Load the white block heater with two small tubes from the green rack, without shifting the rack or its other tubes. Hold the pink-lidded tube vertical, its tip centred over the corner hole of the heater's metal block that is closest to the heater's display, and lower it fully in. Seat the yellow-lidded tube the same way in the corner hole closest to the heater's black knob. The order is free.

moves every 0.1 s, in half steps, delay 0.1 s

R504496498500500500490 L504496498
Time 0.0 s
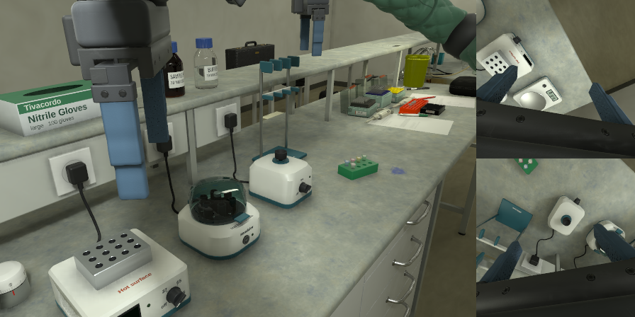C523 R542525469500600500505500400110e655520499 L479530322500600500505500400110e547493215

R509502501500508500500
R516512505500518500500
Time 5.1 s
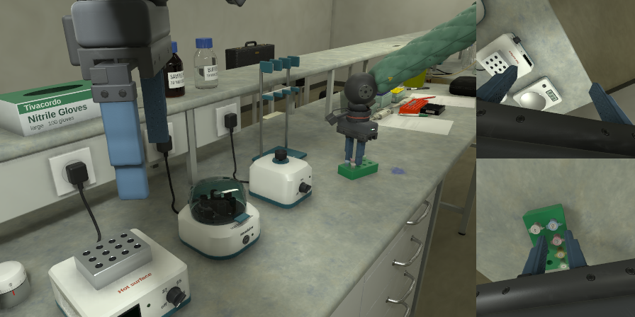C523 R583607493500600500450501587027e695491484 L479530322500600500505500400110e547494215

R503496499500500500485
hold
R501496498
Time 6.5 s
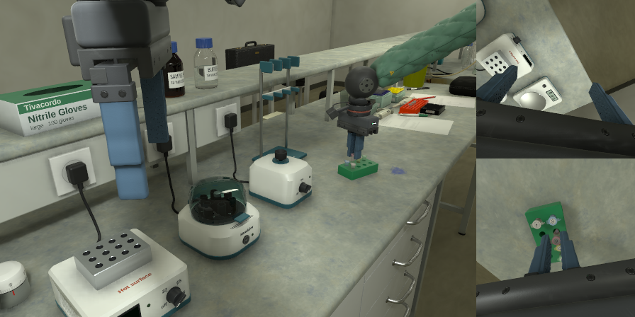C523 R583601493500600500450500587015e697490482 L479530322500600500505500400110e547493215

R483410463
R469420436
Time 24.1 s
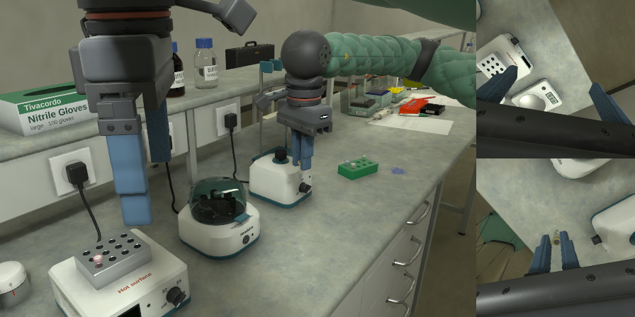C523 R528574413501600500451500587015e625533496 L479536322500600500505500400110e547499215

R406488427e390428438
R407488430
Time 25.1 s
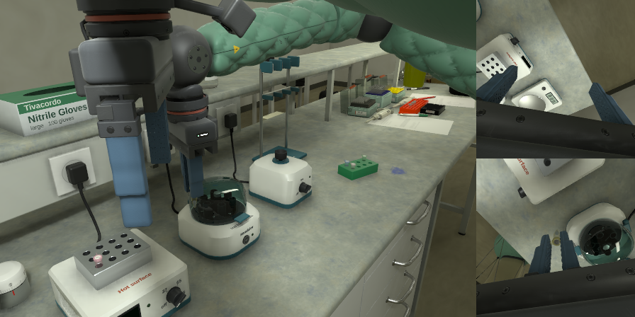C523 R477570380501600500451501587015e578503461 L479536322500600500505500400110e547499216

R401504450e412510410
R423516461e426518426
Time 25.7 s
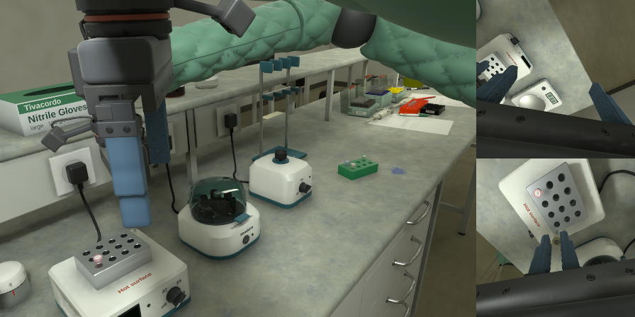C523 R456575371501600500451501587015e561503443 L479536322500600500505500400110e547498216

R504496498
hold
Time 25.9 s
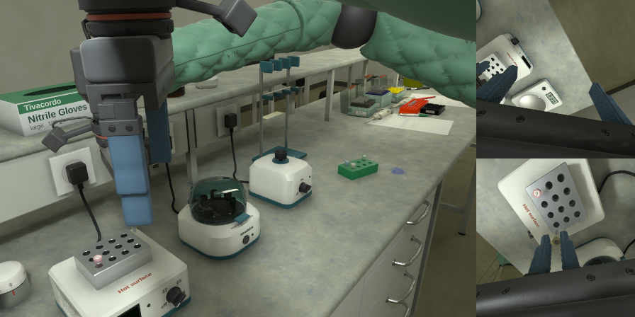C523 R456575371500600500451501587015e561504443 L479536322500600500505500400110e547498216

hold
hold
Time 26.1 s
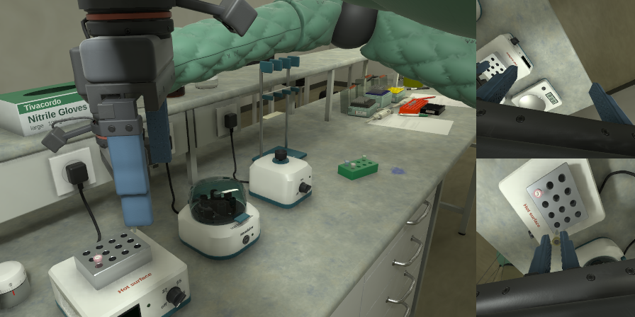C523 R456575370500600500451500587015e561504443 L479536322500600500505500400110e547498215

hold
R504496500
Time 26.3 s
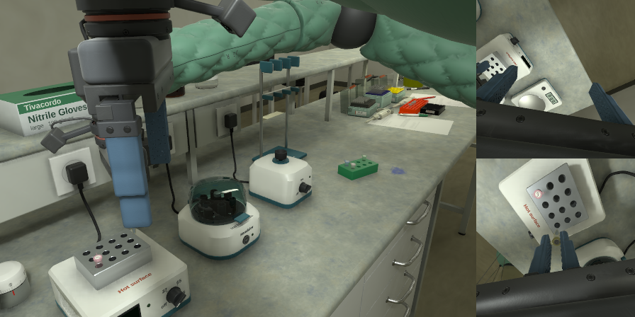C523 R456575370500600500451501587015e561504443 L479536322500600500505500400110e547498215

hold
hold
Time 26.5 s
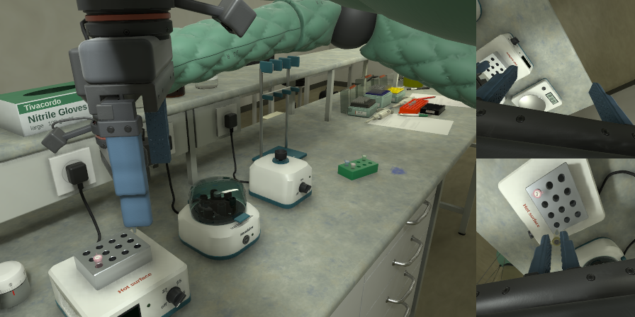C523 R456575371500600500451501587015e561504443 L479536322500600500505500400110e547498216

hold
R502514497
R501530498
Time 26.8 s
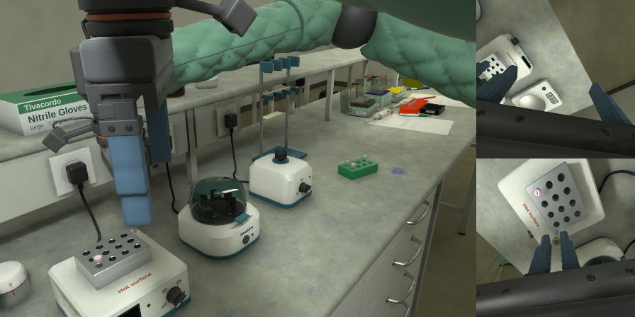C523 R456575371500600500451501587015e561504443 L479536322500600500505500400110e547498216

R501538498
R501530498
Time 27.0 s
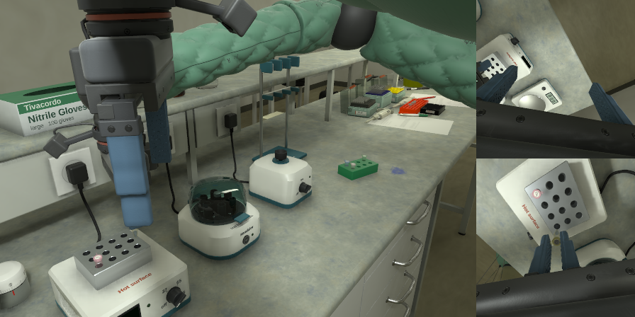C523 R456578371500600500451501587015e560505443 L479536322500600500505500400110e547498216

R504526498e480528490
R504526498
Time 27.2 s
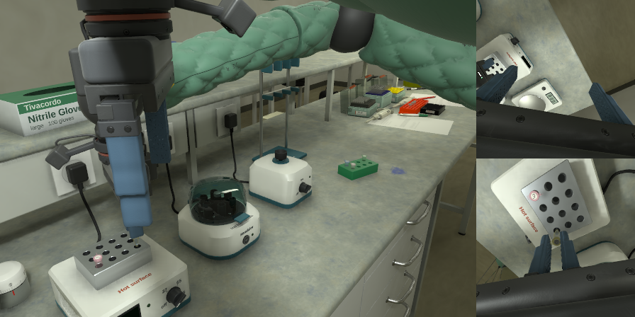C523 R456582371501600500451501587015e560506443 L479536322500600500505500400110e547498216

R503522499
R503518499
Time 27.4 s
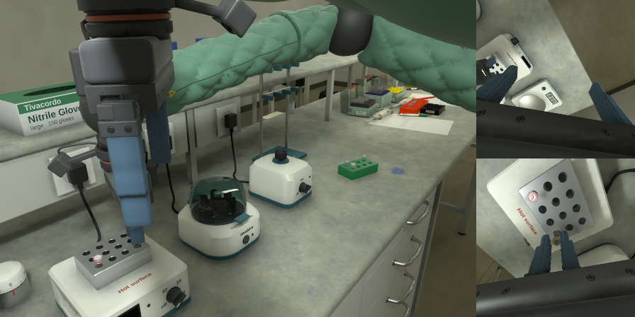C523 R456585371500600500451501587015e559508443 L479536322500600500505500400110e547499216

hold
hold
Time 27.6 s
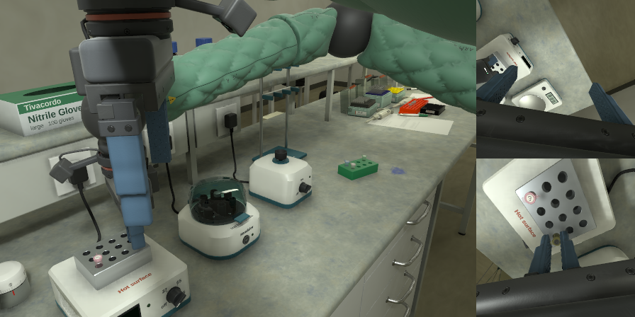C523 R456587371500600500451501587015e559508443 L479536322500600500505500400110e547498216

hold
R502498497500500500512
hold
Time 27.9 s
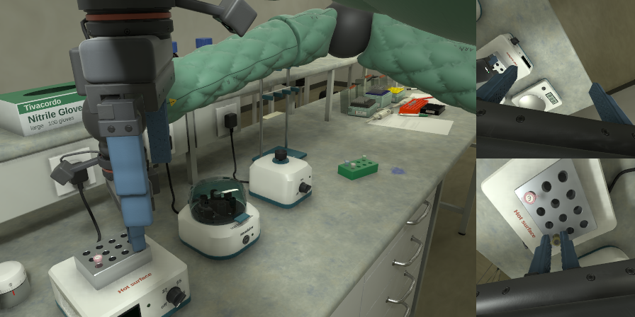C523 R456587371500600500451500587015e559508443 L479536322500600500505500400110e547499216

hold
hold
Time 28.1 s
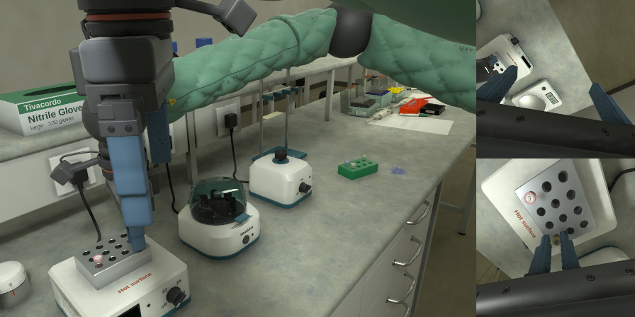C523 R456587371500600500451501587018e559508443 L479536322500600500505500400110e547499216

hold
hold
